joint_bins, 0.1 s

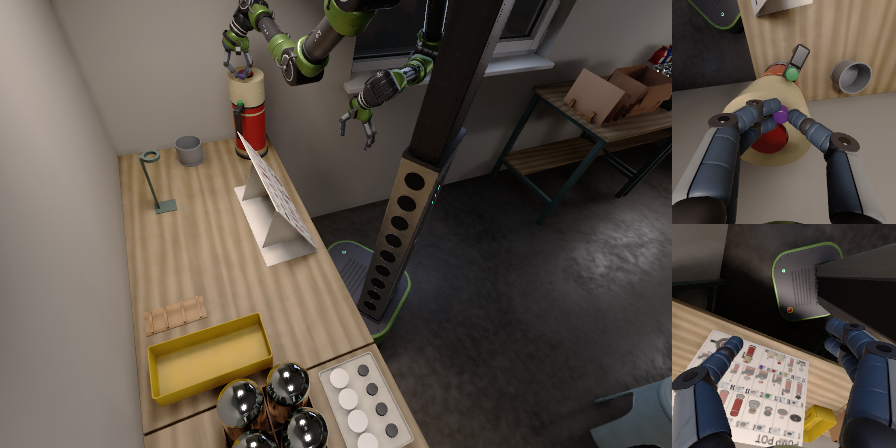R joints -87 -31 129 -41 -97 -94, 164 -46 297, 0 0 -100, -100 9 0, 92, tips 0 -55 146, 12 54 147, -12 54 147. L joints -28 35 68 -36 -88 -114, 651 -10 384, -2 -2 -100, 75 67 -3, 8, tips 0 12 145, 12 -12 146, -12 -14 147. Torso joints 831. Base. Camera -263 962 1041, 27 -61 -74, -85 -51 11

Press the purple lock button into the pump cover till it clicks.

128 128 128 128 128 128 186 128 128 128 128 128 128 128 128 128 128 128 127 128 129 129 0 128 128 128 128 128 128 128 128 128 128 128 128 128
